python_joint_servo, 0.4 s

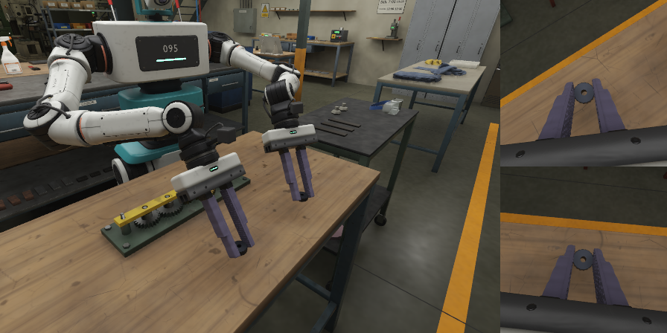R joints 66 26 -61 74 -136 71 37, 705 -175 68, 58 5 -82, 8 -100 0, 27. L joints 73 20 -75 78 -130 67 41, 667 54 66, 55 -17 -82, -30 -95 0, 27. Torso joints 378. Base. Camera 1001 -416 443, -66 58 -48, 66 76 2
right.servo_j([1.156, 0.458, -1.065, 1.285, -2.379, 1.240, 0.639])
right.gripper.move(0.027)
left.servo_j([1.271, 0.357, -1.315, 1.359, -2.268, 1.167, 0.708])
left.gripper.move(0.027)
torso.move(0.378)
base.move(0.000, 0.000, 0.000)

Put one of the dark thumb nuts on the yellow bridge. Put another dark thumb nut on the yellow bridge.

right.servo_j([1.067, 0.712, -1.018, 1.741, -2.376, 1.420, 0.854])
right.gripper.move(0.000)
left.servo_j([1.254, 0.498, -1.305, 1.759, -2.271, 1.310, 0.839])
left.gripper.move(0.000)
